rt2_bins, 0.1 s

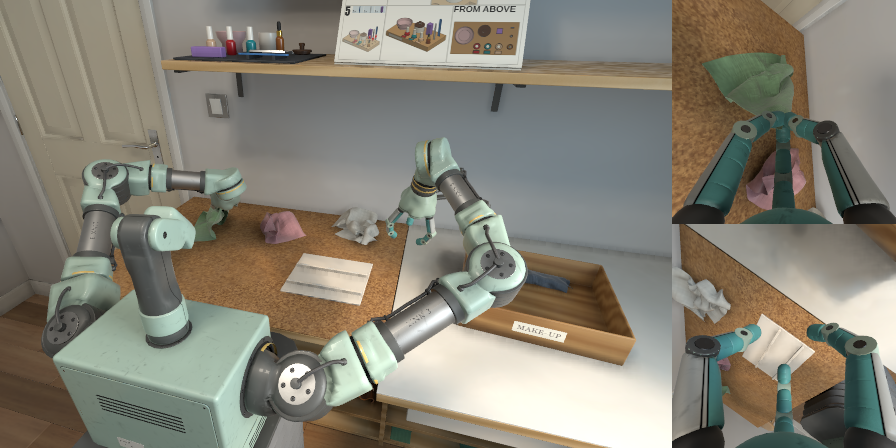R 526 -335 194, 29 16 -94, -96 3 -29, 59, tips 0 -38 146, 33 19 146, -33 19 146. L 644 275 150, 63 53 -57, 44 37 82, 0, tips 0 6 147, 6 -2 148, -8 -6 149. Base. Camera -332 -365 666, 85 22 -47, 25 -97 1

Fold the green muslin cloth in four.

0 128 128 128 128 128 128 149 128 128 128 128 128 128 128 128 128 128 128 128 128 128 128 225 128 128 128 128 128 128 128 128 128 128 128 128
